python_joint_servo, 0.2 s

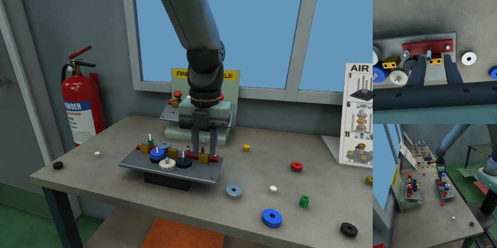R joints -8 31 -16 110 12 40 -14, 526 -41 88, 1 -1 -100, -1 -100 1, 30. Torso joints 505. Base. Camera 92 -137 345, 87 29 -39, 31 -95 -1
arm.servo_j([-0.138, 0.548, -0.275, 1.915, 0.215, 0.696, -0.249])
arm.gripper.move(0.030)
torso.move(0.505)
base.move(0.000, 0.000, 0.000)

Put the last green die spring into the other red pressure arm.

arm.servo_j([-0.144, 0.491, -0.291, 1.896, 0.189, 0.770, -0.237])
